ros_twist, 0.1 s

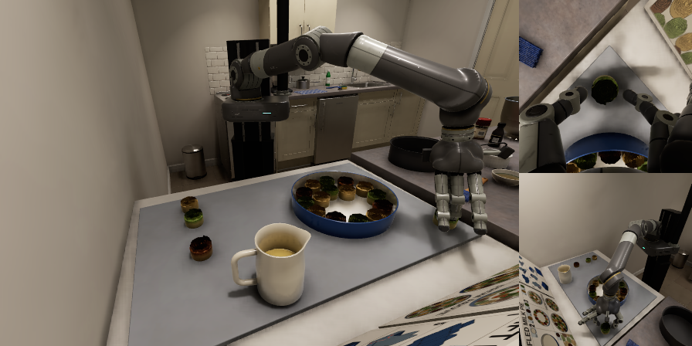R 615 585 71, 9 14 -99, 93 -36 3, 57, tips 0 -41 175, 30 125 157, 0 39 178, -30 122 160. Base. Camera 1183 153 435, -90 -9 -43, -8 100 -4

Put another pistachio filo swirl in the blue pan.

twist: {linear: {x: 0.008, y: 0.003, z: -0.009}, angular: {x: 0.00, y: 0.00, z: 0.00}}
gripper: {position: 0.058}
thumb: {thumb_x: 0.000, thumb_y: 0.000, thumb_z: 0.000}
index: {index_x: 0.000, index_y: 0.000, index_z: 0.000}
middle: {middle_x: 0.000, middle_y: 0.000, middle_z: 0.000}
ring: {ring_x: 0.000, ring_y: 0.000, ring_z: 0.000}
cmd_vel: {linear: {x: 0.000, y: 0.000}, angular: {z: 0.00}}
